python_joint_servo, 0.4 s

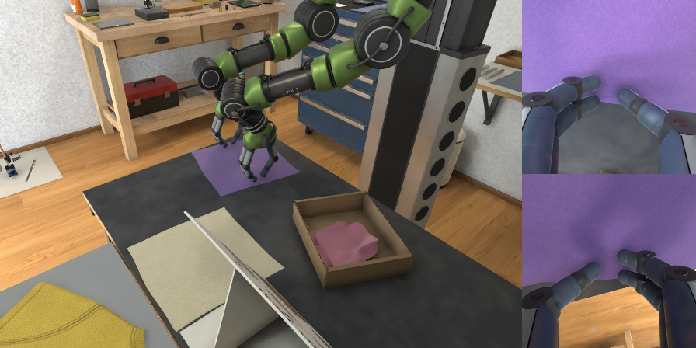R joints 10 0 77 -5 -112 -8, 382 -283 23, 7 0 -100, 100 -5 7, 16, tips 0 -17 144, 12 17 146, -12 16 146. L joints -40 22 46 20 -99 36, 393 -81 23, 6 3 -100, -100 5 -6, 16, tips 0 16 144, 12 -16 146, -12 -16 146. Torso joints 820. Base. Camera 826 645 617, -43 -70 -58, -86 51 1
right.servo_j([0.180, 0.000, 1.337, -0.080, -1.962, -0.133])
right.gripper.move(0.016)
right.move_thumb(0.000, -0.017, 0.144)
right.move_index(0.012, 0.017, 0.146)
right.move_middle(-0.012, 0.016, 0.146)
left.servo_j([-0.704, 0.389, 0.811, 0.348, -1.734, 0.626])
left.gripper.move(0.016)
left.move_thumb(0.000, 0.016, 0.144)
left.move_index(0.012, -0.016, 0.146)
left.move_middle(-0.012, -0.016, 0.146)
torso.move(0.820)
base.move(0.000, 0.000, 0.000)

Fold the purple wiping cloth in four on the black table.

right.servo_j([0.179, 0.018, 1.302, -0.081, -1.975, -0.126])
right.gripper.move(0.003)
right.move_thumb(0.000, -0.007, 0.141)
right.move_index(0.012, 0.008, 0.143)
right.move_middle(-0.012, 0.008, 0.143)
left.servo_j([-0.698, 0.411, 0.764, 0.361, -1.732, 0.600])
left.gripper.move(0.008)
left.move_thumb(0.000, 0.011, 0.143)
left.move_index(0.012, -0.012, 0.145)
left.move_middle(-0.012, -0.011, 0.145)
